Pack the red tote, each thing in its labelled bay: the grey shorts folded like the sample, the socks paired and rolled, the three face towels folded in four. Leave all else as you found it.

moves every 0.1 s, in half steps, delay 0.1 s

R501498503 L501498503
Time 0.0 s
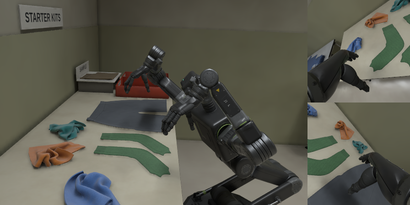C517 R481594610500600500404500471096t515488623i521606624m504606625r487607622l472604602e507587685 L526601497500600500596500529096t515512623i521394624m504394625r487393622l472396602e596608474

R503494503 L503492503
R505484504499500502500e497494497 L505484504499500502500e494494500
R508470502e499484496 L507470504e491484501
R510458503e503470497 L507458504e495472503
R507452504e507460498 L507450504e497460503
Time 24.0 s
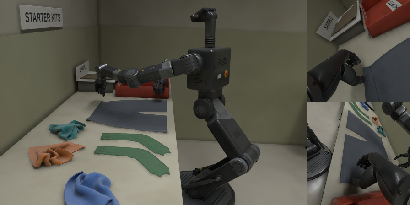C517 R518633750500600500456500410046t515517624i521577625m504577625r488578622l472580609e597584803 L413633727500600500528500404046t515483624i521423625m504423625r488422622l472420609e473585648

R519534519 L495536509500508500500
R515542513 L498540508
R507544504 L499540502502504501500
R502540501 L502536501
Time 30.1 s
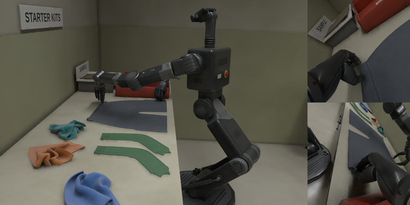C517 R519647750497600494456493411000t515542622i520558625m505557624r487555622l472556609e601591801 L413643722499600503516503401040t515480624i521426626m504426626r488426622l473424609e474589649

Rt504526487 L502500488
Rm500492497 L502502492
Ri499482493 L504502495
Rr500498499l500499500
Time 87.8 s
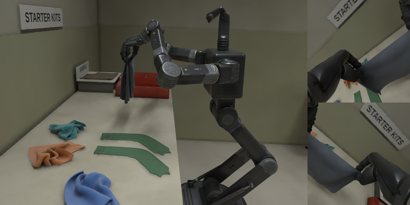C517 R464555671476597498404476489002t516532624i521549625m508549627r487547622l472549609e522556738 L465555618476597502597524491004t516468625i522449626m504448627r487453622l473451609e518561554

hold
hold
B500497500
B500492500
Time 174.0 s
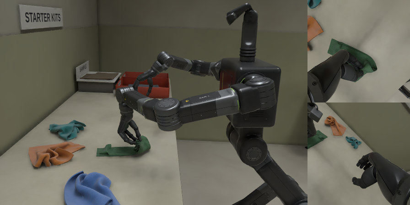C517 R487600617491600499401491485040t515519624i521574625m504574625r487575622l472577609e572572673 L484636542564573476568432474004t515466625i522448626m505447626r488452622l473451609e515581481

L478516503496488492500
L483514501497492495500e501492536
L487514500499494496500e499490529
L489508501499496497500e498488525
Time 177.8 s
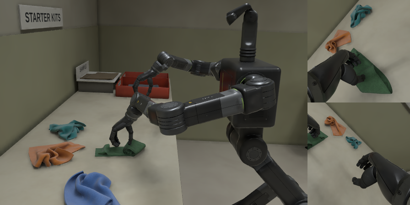C517 R487600617491600499401491485040t515519624i521574625m504574625r487575622l472577609e572572673 L469638542511599498598489484038t515480624i521427625m504426625r487426622l472424609e517579465

L509472497504500520500e502488482
L507486498
hold
hold
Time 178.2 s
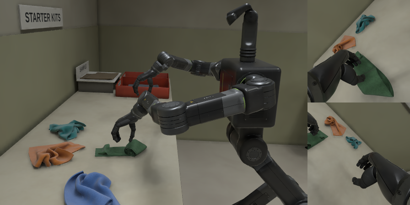C517 R487600617491600499401491485040t515519624i521574625m504574625r487575622l472577609e572572673 L470634542499600500599501484038t515480624i521427625m504426625r487426622l472424609e517577461

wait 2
L507498498t500501500i500499500m500499500r500499500l500499500
L513498498500502500500
L520498498501504503500r500499500l500499500
L526498498501506503500t500501500i500499500
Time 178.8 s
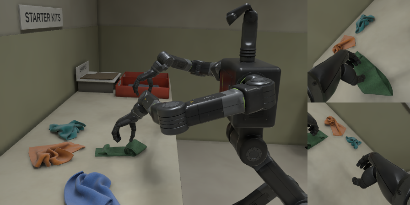C517 R487600617491600499401491485040t515519624i521574625m504574625r487575622l472577609e572572673 L471634542500600500599500484040t515480624i521426625m504426625r487425622l472423609e517577461

L532500500501506503500
L538500500501508504500
L540502498501508504500
L543502497501510504500
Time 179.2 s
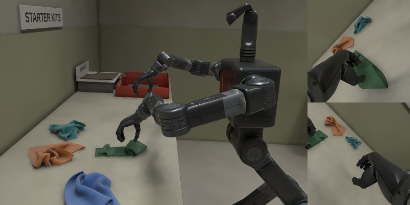C517 R487600617491600499401491485040t515519624i521574625m504574625r487575622l472577609e572572673 L476634542498600501598502480041t515481624i521425625m504425625r487425622l472423609e518578459

L540504498503512505500
L539506498502514507500
L534512492503514509500
L531520489504514514500e515512473
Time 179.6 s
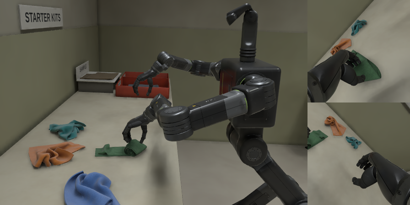C517 R487600617491600499401491485040t515519624i521574625m504574625r487575622l472577609e572572673 L483635542494600502596506472041t515481624i521425625m504425625r487425622l472423609e520580455

L523528487506512515500
L518532491505510512500
L510532495503506509500
L505528497502502507500
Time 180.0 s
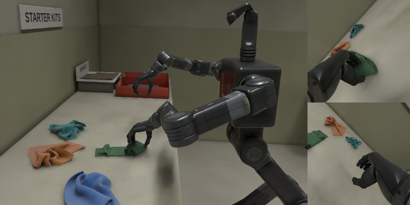C517 R487600617491600499401491485040t515519624i521574625m504574625r487575622l472577609e572572673 L487640540486599505592515465041t515481624i521425625m504425625r487425622l472423609e523583450

L503520499503500505500
L501514496
L501508496
hold
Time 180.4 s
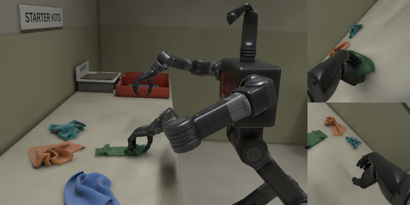C517 R487600617491600499401491485040t515519624i521574625m504574625r487575622l472577609e572572673 L488644541482598507591519464041t515481624i521425625m504425625r487425622l472423609e525587450

hold
hold
L501502498502500501500t500495500i500505500m500504500r500505500l500505500
L498502499501500503500
L498502499503500505500t500495500m500504500r500505500l500505500
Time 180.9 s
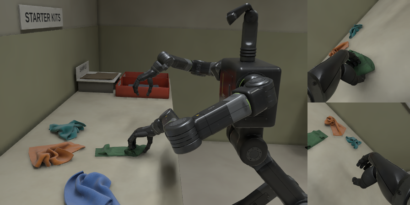C517 R487600617491600499401491485040t515519624i521574625m504574625r487575622l472577609e572572673 L488644540481598507591520464037t515479624i521427625m504427625r487427622l472426609e525588450

L496502501t500496500i500505500m500504500r500505500l500505500
L496502501501500504500t500496500m500504500r500505500l500505500
L496500501501500504500t500496500i500505500m500504500r500505500l500505500
L496500501503500505500t500495500i500505500m500504501r500505500l500505500
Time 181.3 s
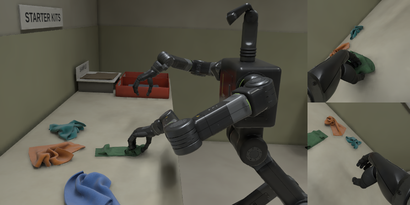C517 R487600617491600499401491485040t515519624i521574625m504574625r487575622l472577609e572572673 L486644541478597508590524464027t515474625i521432625m504432625r487433622l472432609e525589450

L496502499503500503500t500495500i500505500m500504501r500505500l500505500
L496502499503500503500t500495500i500505500m500504500r500505500l500505500
L496502499501500503500t500495500i500506500m500505500r500506500l500505500
L496500501t499495500i500506500m500505500r500506500l500505500
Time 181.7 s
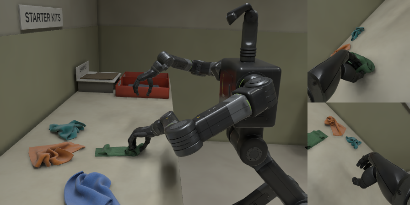C517 R487600617491600499401491485040t515519624i521574625m504574625r487575622l472577609e572572673 L485644541475596510590527465018t516469625i521436626m504436625r487438622l472438609e526589449

L496500501t499494499i500506499m500505500r500506500l500505500
Lt500493499i500507499m500505500r500506499l500505500
L498502499500500500500i500507500m500505500r500506499l500505500
Lt500494500m500506500r500506500l500505500
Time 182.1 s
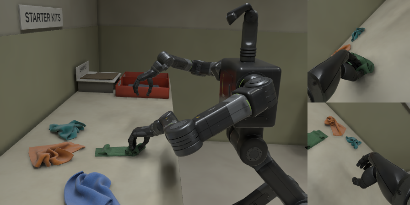C517 R487600617491600499401491485040t515519624i521574625m504574625r487575622l472577609e572572673 L485644542474596510589527465009t515466625i521442626m504442626r487446622l472445609e526590450

Lt500499500i500508499m500506500r500506500l500505500
L501502498t500498499i500509498m500507499r501505500l500504500
Li500509498m500508499
Li499505499m500508499
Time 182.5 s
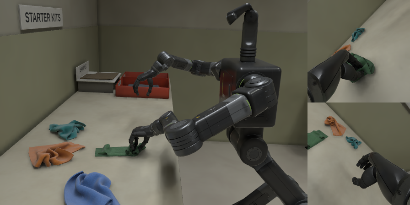C517 R487600617491600499401491485040t515519624i521574625m504574625r487575622l472577609e572572673 L484644542474596510589528465007t515469626i522447626m504447626r487451622l472450609e526589450

Lt500487497i499506498m501502498
Lt501481495i499509497m501503497
Lt502476493i499511496m501504497
hold
hold
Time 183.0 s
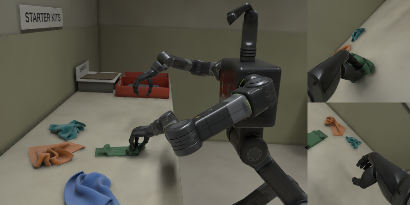C517 R487600617491600499401491485040t515519624i521574625m504574625r487575622l472577609e572572673 L484644542474596510589528465004t515467626i522449626m504448626r488452622l472451609e526589450

hold
L503500499499498496500
L503498499498498493500
L501494498495496488500
L501490498494496485500e486476510
L503484499494496481500e483470513
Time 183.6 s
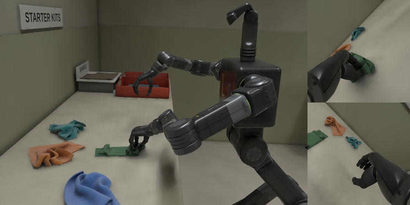C517 R487600617491600499401491485040t515519624i521574625m504574625r487575622l472577609e572572673 L484643542478597509591524466004t515467626i522448626m504447626r488452622l472451609e525588451

L503482499492494479500e482468515
L501478498491492476500e481468519
L498476499490492472500
L498474499491492470500
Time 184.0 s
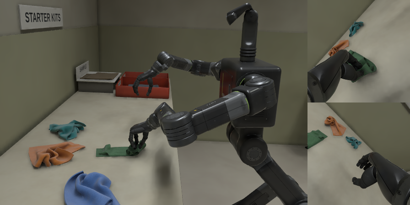C517 R487600617491600499401491485040t515519624i521574625m504574625r487575622l472577609e572571673 L485641541491600503594510468004t515467626i522449626m504448626r488452622l472451609e522583453

L496474499491492470500
L496474499492490468500
L496474499492488468500
L494474498493488468500
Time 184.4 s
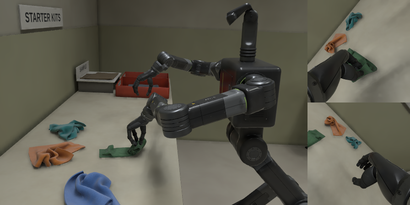C517 R487600617491600499401491485040t515519624i521574625m504574625r487575622l472577609e572572673 L485636541511599497596489474003t515467626i522449626m504448626r488452622l472451609e519577458

L494476498493488468500
L492478498493488468500
L492482498493488468500
L490486499493488468500
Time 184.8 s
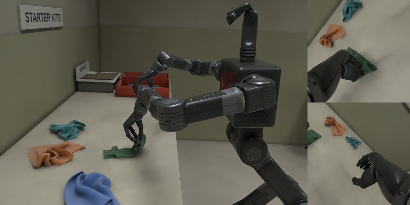C517 R487600617491600499401491485040t515519624i521574625m504574625r487575622l472577609e572572673 L484632541532595495593468482003t515466626i522449626m504448626r488452622l472451609e516574463

L490492499493488468500
L488500498495486469500e492496537
L482504496497484472500
L474510496499482472500
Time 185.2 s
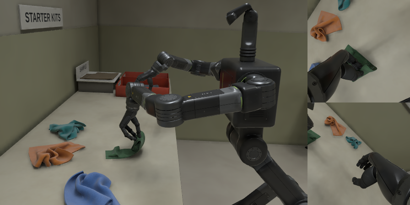C517 R487600617491600499401491485040t515519624i521574625m504574625r487575622l472577609e572572673 L483630541551586495585448491003t515466626i522449626m504448626r488452622l472451609e515574470

L470512496499484472500
L470518496499484477500
L472518495499488485500m500506497
L476518496501490492500
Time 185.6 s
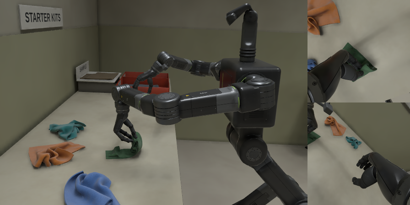C517 R487600617491600499401491485040t515519624i521574625m504574625r487575622l472577609e572572673 L478633541566575501575434501003t514466626i522449626m504448626r488452622l472451609e514575478

L480516496499492496500
L487514496501494498500
L489514496501496498500
L490510497501498498500
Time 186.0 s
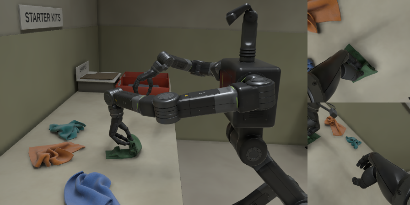C517 R487600617491600499401491485040t515519624i521574625m504574625r487575622l472577609e572572673 L474636541570572504572430505003t514467626i522449626m503448626r488452622l472451609e514576484

L494506498
L497502497500498500500
hold
hold
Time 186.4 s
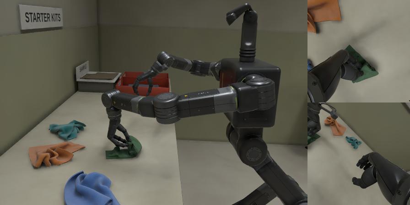C517 R487600617491600499401491485040t515519624i521574625m504574625r487575622l472577609e572572673 L472638541570571505571429505003t514467626i522449626m503448626r488452622l472451609e514577486

hold
L497500495500498500500
L494504492500496500500
L490506491499492502500
L491508489499492504500
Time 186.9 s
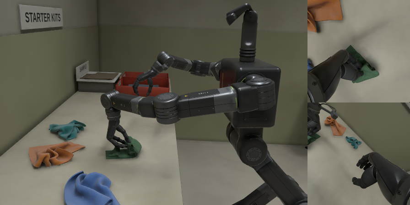C517 R487600617491600499401491485040t515519624i521574625m504574625r487575622l472577609e572572673 L471639540570571507570429507003t514467626i522449626m503448626r488452622l472451609e514577486

L489508488500492506500
L491508489501494504500
hold
L499500496499498502500
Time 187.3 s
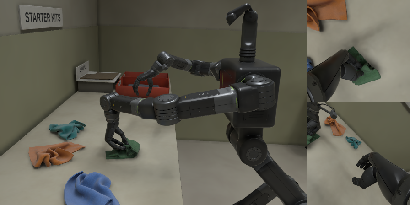C517 R487600617491600499401491485040t515519624i521574625m504574625r487575622l472577609e572572673 L469640538568573510572431511003t514467626i522449626m503448626r488452622l472451609e514578485

L501498498
hold
hold
hold
L503498499501500504500t502483495i499507498m501502499r499497500l499497501
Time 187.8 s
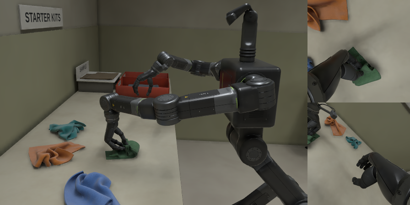C517 R487600617491600499401491485040t515519624i521574625m504574625r487575622l472577609e572572673 L469641538567573510572432511003t514467626i522449626m503448626r488452622l472451609e514578485

L503496499499500508500t501498498i500492501m500490500r499486501l497488502
L501496496498500514500t501513499i499480501m500483500r499476501l499476501
L499494497496500518500t501517499i499477500m500481499r500476500l501475499
L499496497497500522500t501517499i499480498r501484499
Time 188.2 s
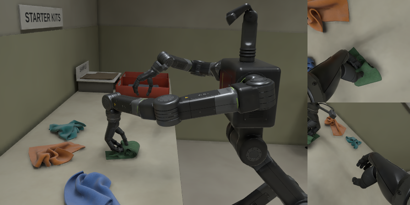C517 R487600617491600499401491485040t515519624i521574625m504574625r487575622l472577609e572572673 L468641538563577509576437512021t515472625i521438628m504435626r487434623l470433611e514578482

L499494497498500525500t500508500i500489498m500490500r501492499l502493499e500488468
L499496497497500528500m500495500l501497499
L499492497496500530500
L501494498496500530500
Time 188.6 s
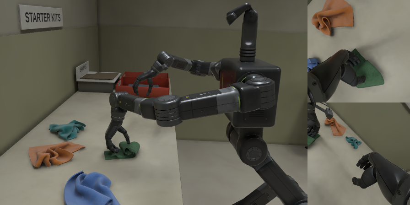C517 R487600617491600499401491485040t515519624i521574625m504574625r487575622l472577609e572571673 L467640538549587507586451513046t515484625i521423625m504423625r488423622l473421609e514576476

L501490498496500532500
L503486497495500534500
L505480497495500536500
L509474499495500536500
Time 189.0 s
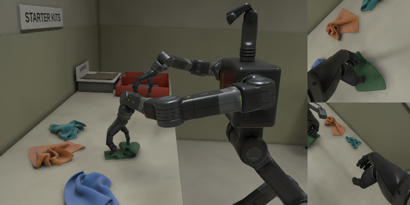C517 R487600617491600499401491485040t515519624i521574625m504574625r487575622l472577609e572572673 L466639538529596504595471514047t515484625i521422625m504423625r488422622l473421609e515575471

L513468500495500534500
L516462501495500534500e499474485
L518460502496500530500
L515474501498500520500
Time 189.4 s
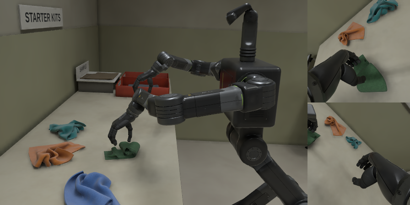C517 R487600617491600499401491485040t515519624i521574625m504574625r487575622l472577609e572572673 L468633538506600501599494515047t515484625i521422625m504423625r488422622l473421609e515572467

L509488499
hold
hold
hold
L506498500t500501500i500499500m500498500r500498500l500498500
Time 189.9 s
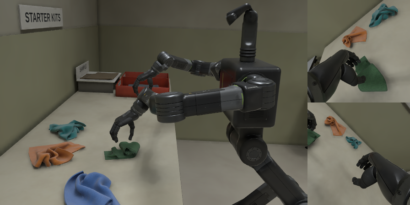C517 R487600617491600499401491485040t515519624i521574625m504574625r487575622l472577609e572572673 L469631538500600500599500515047t515484625i521422625m504423625r488422622l473421609e515570466

L513498500499502502500
L522498503499504504500
L528500503500506506500
L535502503500510506500
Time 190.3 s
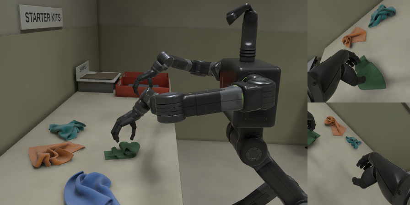C517 R487600617491600499401491485040t515519624i521574625m504574625r487575622l472577609e572572673 L471631539498600500599502513049t515485625i521422625m504421625r488421622l473419609e515570465

L535506501499510508500
L538510500498512512500
L536514499499514515500
L532520498499514515500
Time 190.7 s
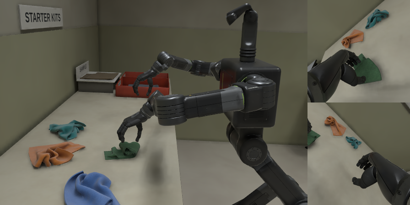C517 R487600617491600499401491485040t515519624i521574625m504574625r487575622l472577609e572572673 L477633539492600499599508506049t515485625i521422625m504421625r488421622l473419609e516571463

L525528495499512515500e506514489
L516534495500510513500e505518497
L510534495500506513500e505520497
L508532496501504509500e504524501
